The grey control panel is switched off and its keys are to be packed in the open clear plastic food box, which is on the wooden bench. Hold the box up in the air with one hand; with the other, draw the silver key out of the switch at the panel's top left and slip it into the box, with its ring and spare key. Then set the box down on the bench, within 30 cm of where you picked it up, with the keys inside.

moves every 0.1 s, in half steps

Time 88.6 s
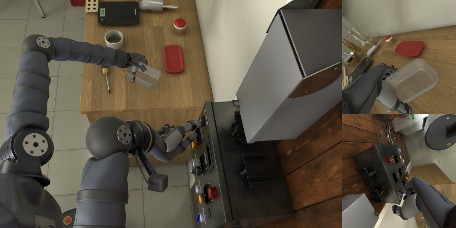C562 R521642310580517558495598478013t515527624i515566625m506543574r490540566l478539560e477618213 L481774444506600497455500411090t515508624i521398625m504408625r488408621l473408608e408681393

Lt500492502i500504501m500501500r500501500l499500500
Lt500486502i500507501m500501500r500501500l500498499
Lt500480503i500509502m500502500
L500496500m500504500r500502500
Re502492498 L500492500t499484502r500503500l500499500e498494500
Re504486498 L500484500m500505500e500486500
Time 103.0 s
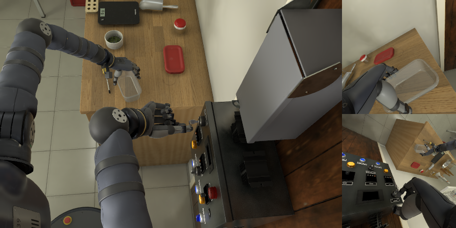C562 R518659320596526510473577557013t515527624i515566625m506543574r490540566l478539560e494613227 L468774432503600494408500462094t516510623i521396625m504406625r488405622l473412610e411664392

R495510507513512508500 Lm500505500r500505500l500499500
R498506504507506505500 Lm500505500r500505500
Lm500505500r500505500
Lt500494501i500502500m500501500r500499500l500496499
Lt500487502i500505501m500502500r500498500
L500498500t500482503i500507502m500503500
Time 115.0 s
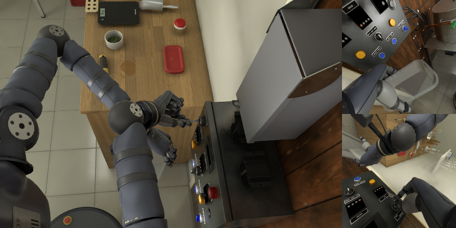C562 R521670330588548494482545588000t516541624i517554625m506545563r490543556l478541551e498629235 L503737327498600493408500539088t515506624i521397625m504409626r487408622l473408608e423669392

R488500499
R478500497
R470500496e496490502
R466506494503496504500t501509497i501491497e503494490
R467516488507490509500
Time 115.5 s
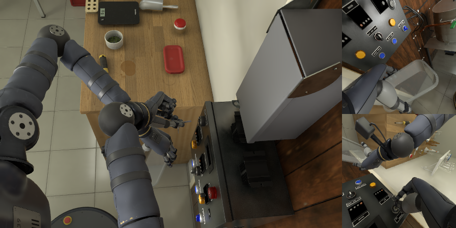C562 R515671329587549495480544588000t516541624i516554625m506545563r490543556l478541551e498628235 L503737327498600493408500539088t515506624i521397625m504409626r487408622l473408608e423668392

R474526481509486513500i502490496
R481536476512482516500t501510497e534544450
R483542474514478520500t501510496e539570442
R481546474516476522500t501511496i501489496e536574438
R479546473516476522500e528566437
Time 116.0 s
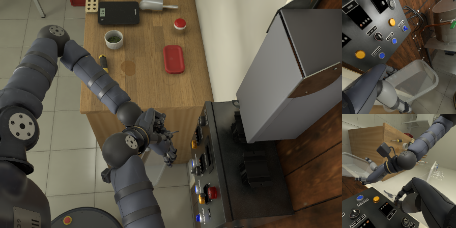C562 R509680325579560514461531587000t516542624i517554625m506545563r490543556l478541551e506641221 L503737327497600493408500539088t515506624i521397625m504409626r487408622l473408608e423669391

R477546473516476520500i502488495 Lt501487502r500501500
R477546473516476522500
R479548473516476522500
R481548474516476522500
R483548472514476522500e501544442
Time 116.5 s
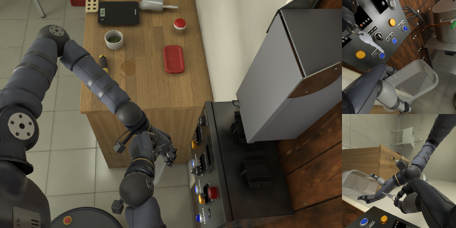C562 R502694318558570542437506577000t516542624i517553625m506545563r490543556l478541551e510658204 L503737327498600493408500539087t516506624i521397625m504409626r487408622l473408608e423669392

R481550474514474522500e498536445
R481554476516474522500e494544451
R484570482514480518500t501511496e490554465
R491588491510484513500t501512496i501487495
R496596500507490509500
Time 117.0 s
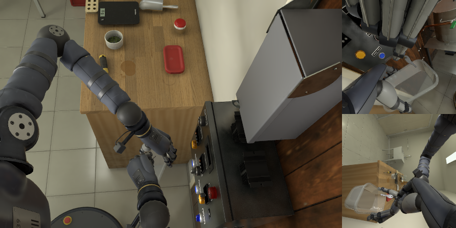C562 R497712313535572560423485562000t516542624i517553625m506545563r490543556l478541551e508672192 L503737327498600493408500539087t516506624i521397625m504409626r487408622l473408608e423669392

R501590508
R501578510 Lt499487502
R501564508
R503548506
R502534504
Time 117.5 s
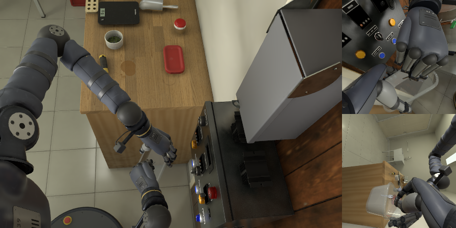C562 R497732315532572562422483561000t516542624i516553625m506545563r490543556l478541551e503686195 L503737327497600493408500539087t516506624i521397625m504409626r487408622l473408608e423669392

R502518502
R500508500
hold
hold
hold
hold
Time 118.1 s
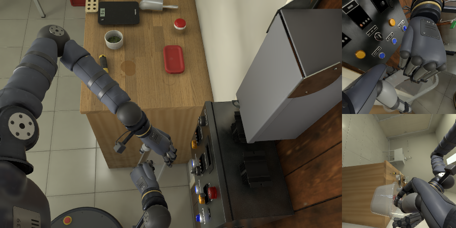C562 R497735316532572562422483561000t516542624i516553625m506545563r490543556l478541551e503688195 L503737327497600493408500539087t516506624i521397625m504409626r487408622l473408608e423669392

Rt501508497i502491497
Rt500502499i500498499
Rt500499500i500501500
Rt500498500i499502500
Rt500497500i499503500
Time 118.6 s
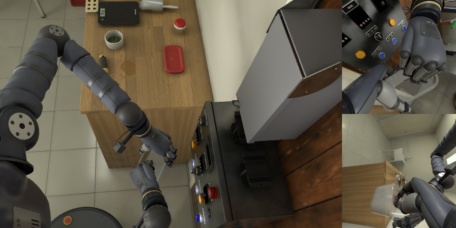C562 R497735316532572562422483561000t515540624i516555625m506545563r490543556l478541551e503688195 L503737327497600493408500539087t516506624i521397625m504409626r487408622l473408608e423669392

Rt500494500i499505500m500500501r500500501l500500501
Rt500491500i499508500m500499505r500498504l500500503
Ri499506500m500499504r500499503l500499503
Rm500499507r500498507l501498505
Rm500500504r500500504l501499503
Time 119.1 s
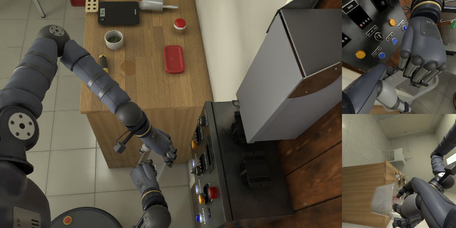C562 R497735316533572562422483561007t515531624i515563625m506543569r490541561l478540555e503688195 L503737327497600493408500539087t516506624i521397625m504409626r487408622l473408608e423669392

R500492498i500501500m500501504r500500504
R497472494m500500502r500500502l500500502
R494450483m500500502r500500502
R488432468m500500502r500500502e518446468
R480422451m500500502r500500502l501500501e516440454
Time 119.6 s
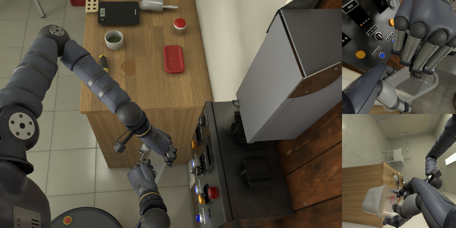C562 R496723311533572562422483561008t515530624i515564625m506544572r490541565l478540558e505680191 L503737327497600493408500539087t516506624i521397625m504409626r487408622l473408608e423669392

R472428434m500500502l501500501e507446438
R468440428r500499501
R473454436l500499501
R480468451
R489484476
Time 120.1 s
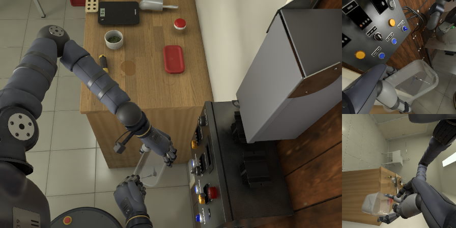C562 R489710295533571562423483561008t515530624i515564625m506544574r490540566l478539559e505670175 L502737327498600493408500539087t516506624i521397625m504409626r487408622l473408608e423669392

R497496496
hold
hold
hold
Le496510498
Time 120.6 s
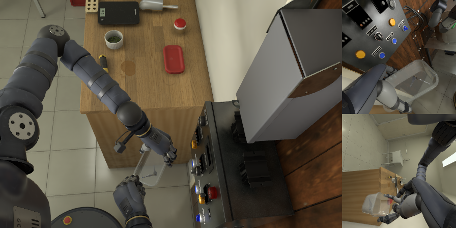C562 R489710295533572562422483561008t515530624i515564625m506544574r490540566l478539560e505670174 L503737327498600493408500539087t516506624i521397625m504409626r487408622l473408608e423669392

Le490520497
Le489526495
Le489526495
Le489528493
Le487532490
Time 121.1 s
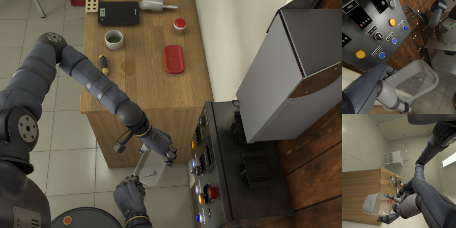C562 R489710295532572562422483561008t515530624i515564625m506544574r490540566l478539560e505670174 L503737327497600493408500539087t516506624i521397625m504409626r487408622l473408608e420675390

Le487536488
Le486540486
Le484546482
Le483552478
Le483558474
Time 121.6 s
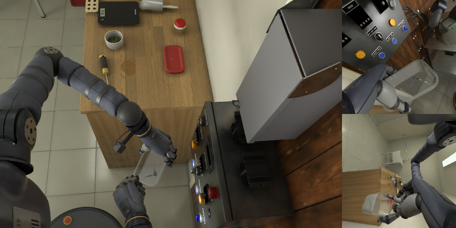C562 R489710295532572562422483561008t515530624i515564625m506544574r490540566l478539560e505670174 L503737327497600493408500539087t516506624i521397625m504409626r487408622l473408608e416687386

Le484562468
L497500506502498500500e483546474
L493502521502496500500e479510491
L489504541500494500500
L485508557500492500500
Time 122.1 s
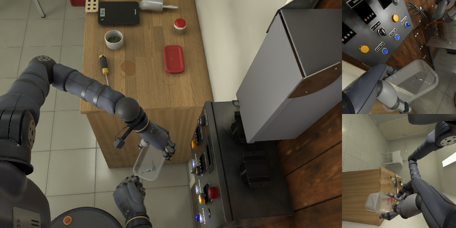C562 R489710295532572562422483561008t515530624i515564625m506544574r490540566l478539560e505670174 L501738333498600494406500535087t516506624i521397625m504409626r487408622l473408608e410693382

L482510568500490500500
L480510580500488500500e452458512
L477512590500486500500e444482497
L474514600500486500500e443494489
L472514603500486500500
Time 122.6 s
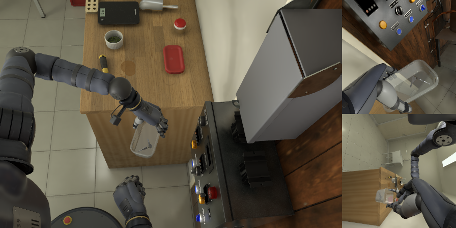C562 R489710295532572562422483561008t515530624i515564625m506544574r490540566l478539560e505670174 L495742357499600493403500524087t516506624i521397625m504409626r487408622l473408608e396685384

L473512606502484500500
L473514606502484500500
L474514604500484502500
L474514604500484502500
L474514604502484500500
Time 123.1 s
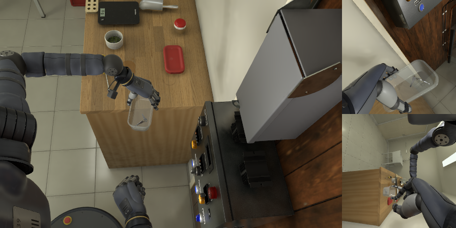C562 R489710295532572562422483561008t515530624i515564625m506544574r490540566l478539560e505670174 L488745386499600493400500509087t516506624i521397625m504409626r487408622l473408608e387686380

L472514603502484500500
L472514603500486500500
L473514606500486500500
L473514606502484500500e515498508
L474514604502484500500
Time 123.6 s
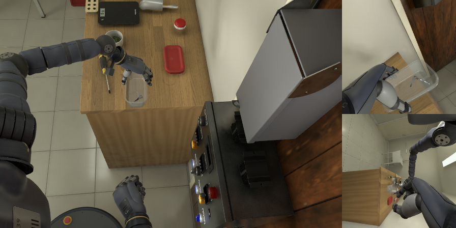C562 R489710295533572562422483561008t515530624i515564625m506544574r490540566l478539560e505670174 L480750415501600493400500495087t516506624i521397625m504409626r487408622l473408608e388688380

L474516604500484500500
L476524598500486500500
L477540588502486500500
L482556568502488502500
L489566543
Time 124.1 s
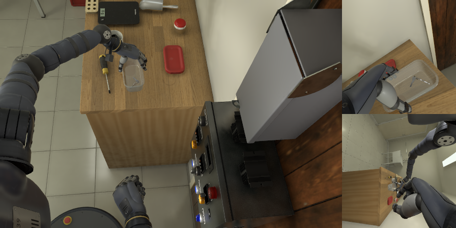C562 R489710295533572562422483561008t515530624i515564625m506544574r490540566l478539560e505670174 L474760438501600493401500483087t516506624i521397625m504409626r487408622l473408608e399691381

L495566522502498500500
L497560506
L498546500
L500532500
L500518500
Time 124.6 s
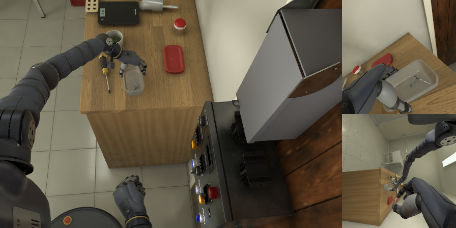C562 R489710295533572562422483561008t515530624i515564625m506544574r490540566l478539560e505670174 L474773439501600493402500483087t516506624i521397625m504409626r487408622l473408608e409698379

L500508498
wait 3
Lt500493501i500504501m500503500l500499500
Lt500499500i500501500m500501500r500501500l500499500
Lt500501500i500499500m500498500r500498500
L498502500t500501500i500498499m500496500r500496500l500498499
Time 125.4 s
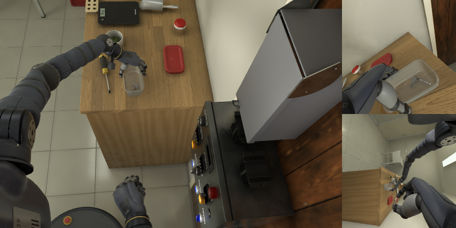C562 R489710295532572562422483561008t515530624i515564625m506544574r490540566l478539560e505670174 L474774439501600493402500483090t515509623i521397625m504409626r487408622l473407608e410699379

Lt500501500m500495500r500495500l500496499
hold
hold
R500500500
Ll500501501
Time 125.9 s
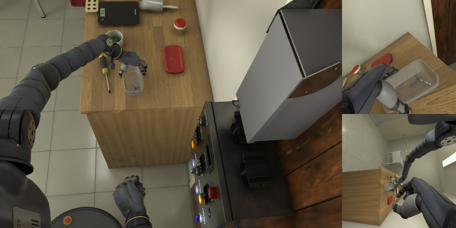C562 R489710295532572562422483561008t515530624i515564625m506544574r490540566l478539560e505670174 L474774439501600493402500482095t515511623i521397625m504405626r487404622l472404606e410699379

Li500498499
Lt501498500l500501500
Li500497499l500499500
hold
L500502500t500498500
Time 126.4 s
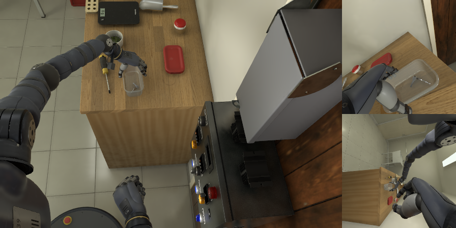C562 R489710295532572562422483561008t515530624i515564625m506544574r490540566l478539560e505670174 L474774439501600493402500482095t516510623i521395625m504405626r487404622l472405607e410699379

Lt500497501i500498499
Lt500496501i500499500
Li501500500
Li500499500
Li500501500
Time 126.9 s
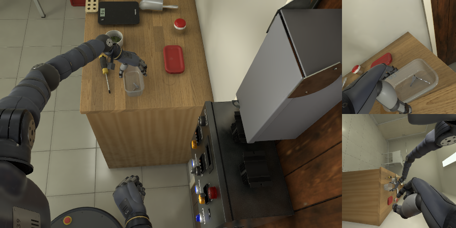C562 R489710295532572562422483561008t515530624i515564625m506544574r490540566l478539560e505670174 L474774439501600493402500482093t516507624i521394624m504405626r487404622l472404606e410699379

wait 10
Li499499500
hold
hold
hold
hold
Li500501500
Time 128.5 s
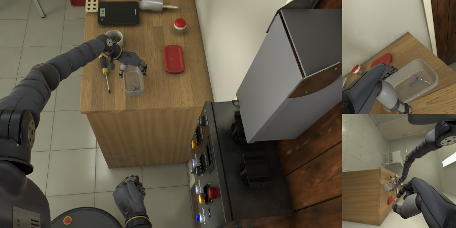C562 R489710295532572562422483561008t515530624i515564625m506544574r490540566l478539560e505670174 L474774439501600493402500483092t516507624i520395624m504405626r487404622l472404606e410699379

hold
Li501501500
Li501500500
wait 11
Li499501501
L500494500t499501500m500496500r500496500l500497499
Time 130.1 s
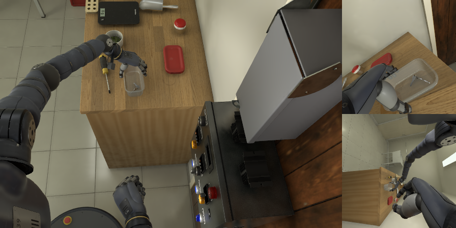C562 R489710295532572562422483561008t515530624i515564625m506544574r490540566l478539560e505670174 L474774439501600493402500482091t516506624i521395624m504405626r487404622l472404606e410699379

L500482500t499502499i500501500m500489500r500492500l500491495
L498464500i501500500r500492500l500492496
L496446498t500504500r500493499e462470514
L492432497e454460515
L484420496t500503500i500499500
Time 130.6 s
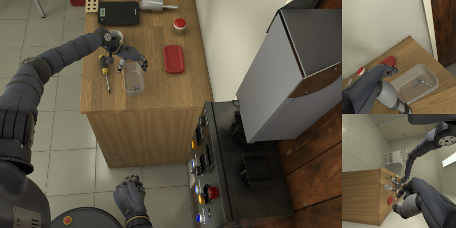C562 R489710295532572562422483561008t515530624i515564625m506544574r490540566l478539560e505670174 L473763439501600494402500482096t515511623i521395624m504394626r487394622l472396602e402693381

L474418495t500501500
L466422494t500501500
L464432494
L470446494
L480464496
